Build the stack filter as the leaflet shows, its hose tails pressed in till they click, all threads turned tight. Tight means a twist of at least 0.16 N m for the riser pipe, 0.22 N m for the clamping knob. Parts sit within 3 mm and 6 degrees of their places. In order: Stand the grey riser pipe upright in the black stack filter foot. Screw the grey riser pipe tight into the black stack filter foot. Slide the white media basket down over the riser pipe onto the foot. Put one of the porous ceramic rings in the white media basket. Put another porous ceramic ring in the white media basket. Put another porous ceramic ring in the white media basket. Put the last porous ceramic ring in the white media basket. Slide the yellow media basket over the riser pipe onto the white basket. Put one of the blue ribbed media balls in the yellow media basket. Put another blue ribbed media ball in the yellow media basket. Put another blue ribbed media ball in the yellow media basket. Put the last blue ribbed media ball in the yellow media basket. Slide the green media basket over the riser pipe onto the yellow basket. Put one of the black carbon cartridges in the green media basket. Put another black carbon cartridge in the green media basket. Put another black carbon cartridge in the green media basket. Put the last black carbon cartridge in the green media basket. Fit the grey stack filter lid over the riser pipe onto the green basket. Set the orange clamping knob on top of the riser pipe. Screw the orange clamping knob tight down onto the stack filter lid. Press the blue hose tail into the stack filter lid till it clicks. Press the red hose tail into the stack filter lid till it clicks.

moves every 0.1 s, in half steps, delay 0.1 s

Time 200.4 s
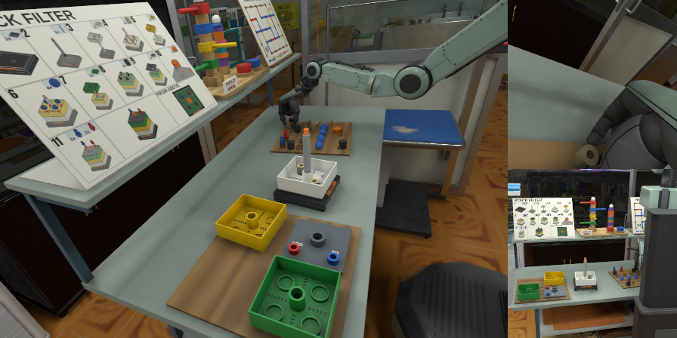C531 R525617539494600495433500574014t520532648i521578650m508552589r486549580e615565464

Ri501495500
Rt500498501i500499500
Rt500503500i500497499m500500499r500500499
Rt501507499i501494498m500500496r500500496
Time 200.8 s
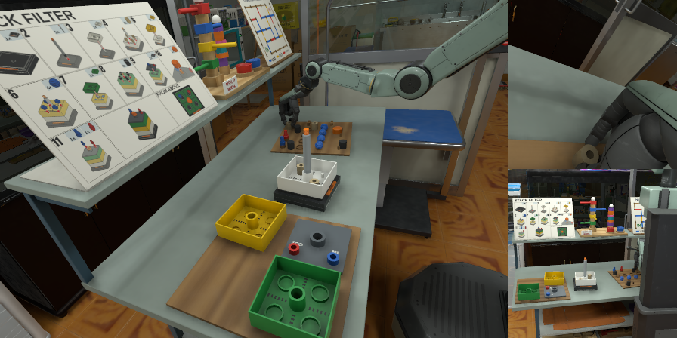C531 R525617539494600495433500574012t520533649i521575651m508552590r486549580e615565464

Ri501493498
Rt500508498i501492498m500500496r500500496
Rm500500496r500500497
Rm500500496r500500497
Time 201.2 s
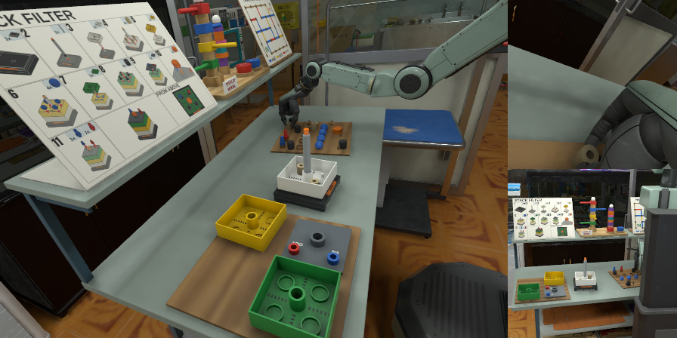C531 R525617539494600495433500574010t520534649i521573650m508552586r486549576e615565464

Rt501507498m500500496r500501497
Rm500500496r500501497
R500496500
R500482500t502507499m500500497r500501497
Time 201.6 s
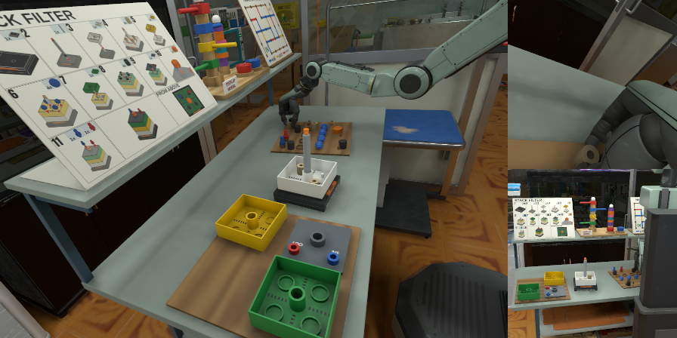C531 R525617539494600495433500574010t519534648i521573650m508553580r486550571e615565464

R504470499m500501497r500501497
R515468495
R526476488m500501498r500501498
R526484488
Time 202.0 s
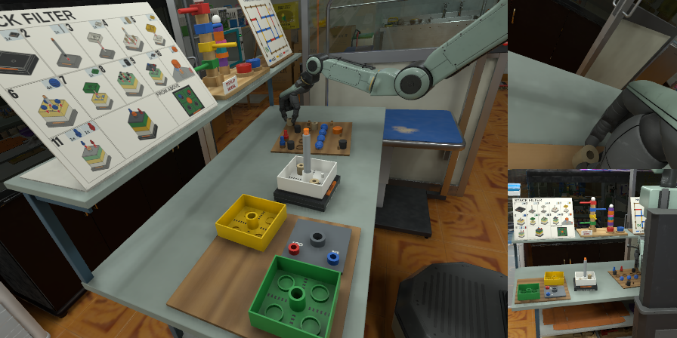C531 R526611539494600495433499574010t519534649i521573650m508553577r486551568e616566464

R520490490
R511496496
R504500499
hold
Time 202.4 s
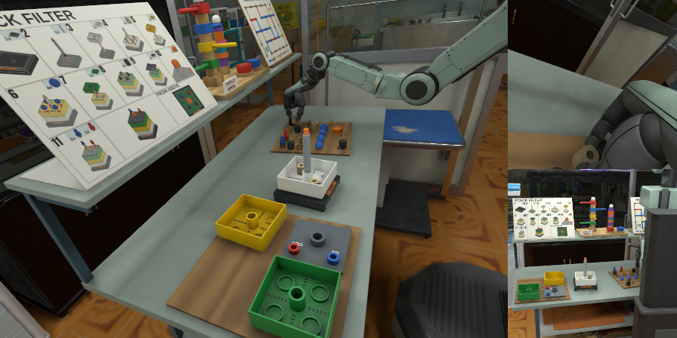C531 R531609537494600495433499574010t519534649i521573650m508554576r486551567e619569462

hold
R500496500
R500486500e498486500
R500470500e500470500
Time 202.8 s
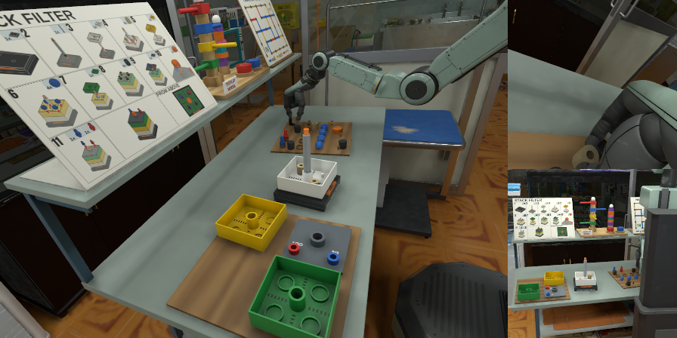C531 R531609537494600495433500574010t519534649i521573650m508554576r486551567e619569462

R500458500e498458500
R500450500e498456500
R500448500e498456500
R500454500e498456500
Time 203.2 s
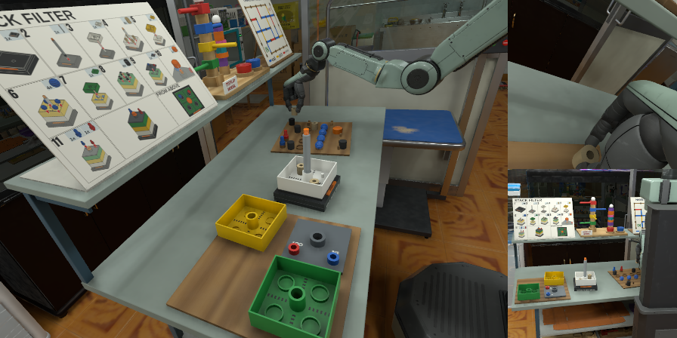C531 R531599537494600495433500574010t519534649i521573650m508554576r486551567e619561462

R500458500e500456500
R500456500e500456500
R500456498e500458500
R500460498e500460500
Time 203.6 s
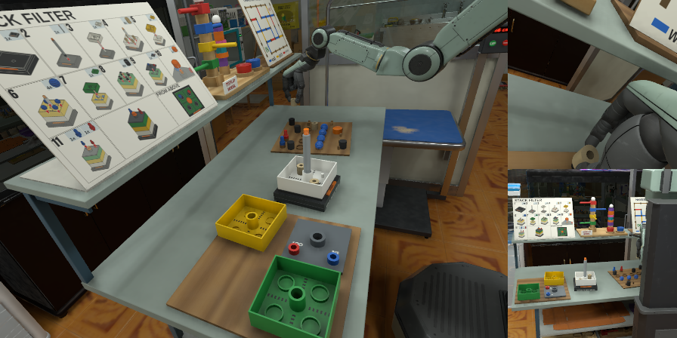C531 R531589537494600495433500574010t519534649i521573650m508554576r486551567e619551462

R500462500e500460500
R500462500e500460500
R500470500e502460500
R502484500e502472498
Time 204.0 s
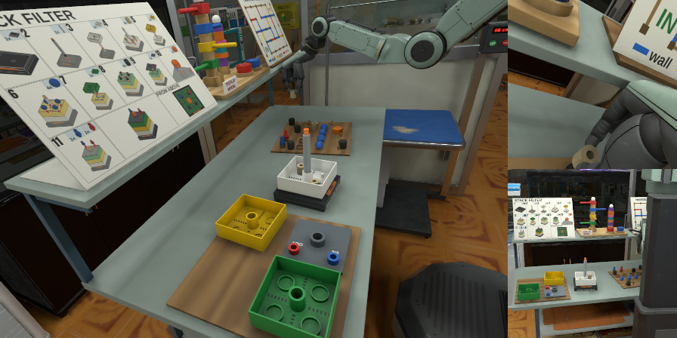C531 R530580537494600495433500574010t519534649i521573650m508554576r486551567e619542462

hold
hold
hold
hold
